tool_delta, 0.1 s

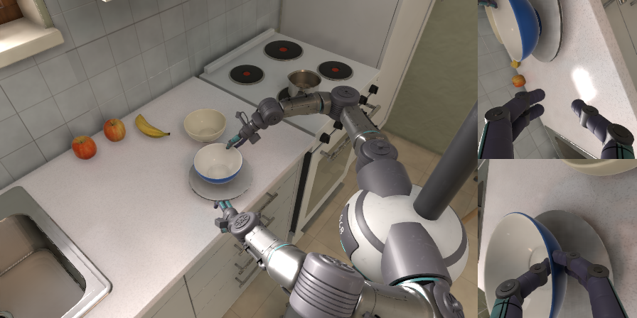R -33 730 747, -71 69 -14, 44 59 68, 1, tips 0 -7 95, 8 0 95, -8 11 97. L -52 689 472, -42 60 68, 2 75 -66, 23, tips 0 18 96, 8 -16 96, -8 -16 96. Camera 812, 0 72 69, 100 1 0

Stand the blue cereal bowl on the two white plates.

R496504504501500500499t500525481i500487492m500472482 L500500500500500500501t500500500i500500500m500501500
